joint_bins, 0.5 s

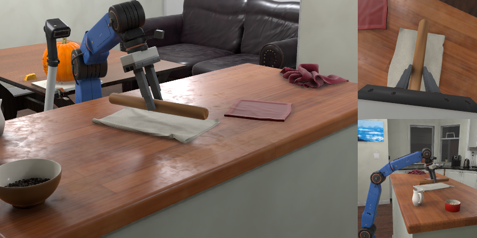R joints 62 9 59 11 95 -31, 619 -621 1120, 29 -16 -94, -48 -88 0, 36. Camera 749 -2117 1568, -4 95 -31, 100 3 -1

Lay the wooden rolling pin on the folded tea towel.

128 122 149 128 112 125 1
